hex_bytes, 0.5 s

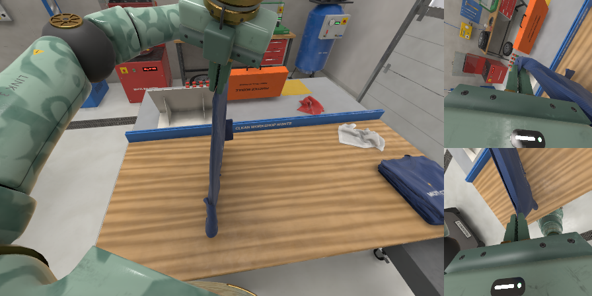R -8 144 296, -15 93 33, 94 24 -25, 3. L 2 183 699, 14 49 86, 24 83 -51, 4. Base. Head 17 46. Camera 1614, 0 72 70, 100 0 0

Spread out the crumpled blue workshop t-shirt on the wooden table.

7DDA6BA94800800800FFF8E4AD39DD7E19057D5FAA800800800800800
